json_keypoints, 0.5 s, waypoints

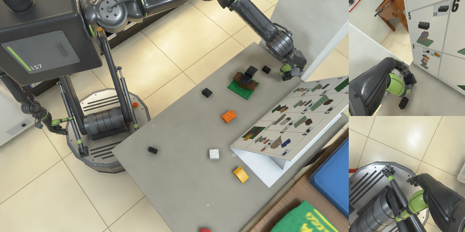R 8 -186 380, 2 78 -63, 27 -61 -74, 96, tips 15 -12 123, 21 106 124, 4 106 125, -13 107 122, -28 104 102. L 255 811 797, 1 0 -100, -3 -100 0, 26, tips 16 -26 124, 24 -67 125, 6 -67 125, -10 -41 57, -22 -41 52. Base. Camera 650 245 1624, -39 10 -92, 29 96 -2
{"right": {"points": [6.5, -279.5, 455.7, -7.4, -151.0, 423.3, 24.4, -221.7, 337.0], "thumb": [14.9, -12.1, 123.0], "index": [21.1, 105.7, 124.2], "middle": [3.9, 106.3, 125.3], "ring": [-12.5, 106.7, 121.6], "little": [-28.1, 104.4, 102.2]}, "left": {"points": [254.2, 811.6, 916.8, 254.8, 788.3, 796.8, 256.1, 834.5, 796.8], "thumb": [15.5, -25.9, 124.2], "index": [23.6, -67.4, 124.8], "middle": [6.2, -66.9, 125.2], "ring": [-10.3, -41.3, 56.6], "little": [-21.7, -41.2, 51.7]}, "base": [0.0, 0.0, 0.000]}

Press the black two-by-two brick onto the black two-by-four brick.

{"right": {"points": [6.6, -279.7, 455.7, -7.4, -151.2, 423.2, 24.3, -221.9, 336.9], "thumb": [14.9, -12.0, 123.1], "index": [21.1, 105.6, 124.3], "ring": [-12.6, 106.7, 121.6]}, "left": {"points": [249.3, 783.3, 978.4, 245.6, 767.9, 858.4, 256.0, 797.6, 858.4], "thumb": [17.1, -47.0, 117.7], "index": [22.5, -57.9, 122.0], "middle": [5.4, -56.6, 121.7], "ring": [-10.2, -43.3, 55.7], "little": [-21.7, -42.1, 50.8]}, "base": [0.0, -0.1, 0.000]}
